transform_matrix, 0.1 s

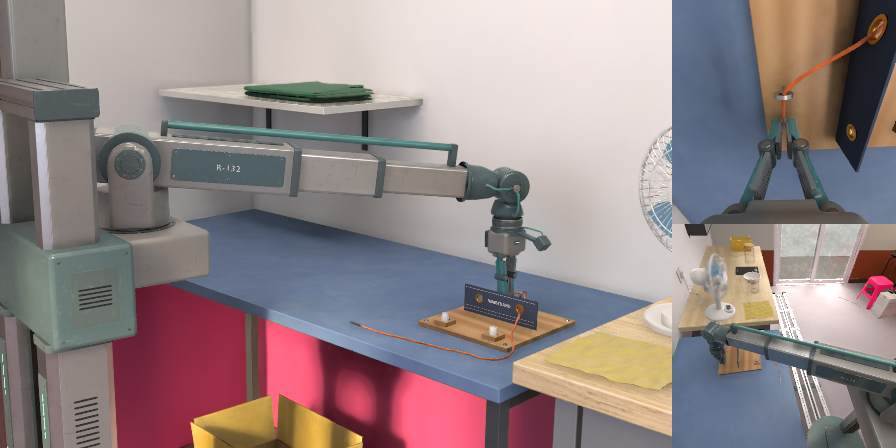R 753 -304 44, 0 -2 -100, -99 -14 0, 5. Base. Camera -646 -1676 622, 56 80 -22, 82 -57 0
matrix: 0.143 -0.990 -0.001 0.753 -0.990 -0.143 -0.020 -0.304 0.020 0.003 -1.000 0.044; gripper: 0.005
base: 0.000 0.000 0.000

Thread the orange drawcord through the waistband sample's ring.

matrix: 0.354 -0.935 0.011 0.750 -0.935 -0.354 -0.025 -0.290 0.027 -0.001 -1.000 0.045; gripper: 0.000
